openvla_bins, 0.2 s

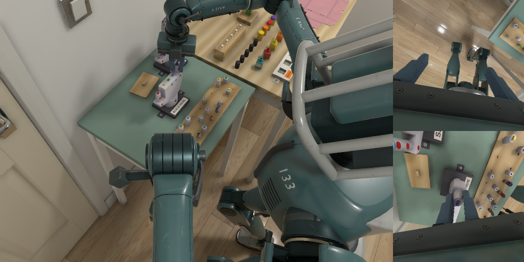R -63 -207 983, -6 54 84, 99 10 0, 18. L -43 145 578, -5 54 84, 25 -81 53, 110. Base. Camera 877, 5 -54 -84

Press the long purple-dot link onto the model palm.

128 127 128 128 128 128 69 128 128 128 128 128 128 255 128 128 128
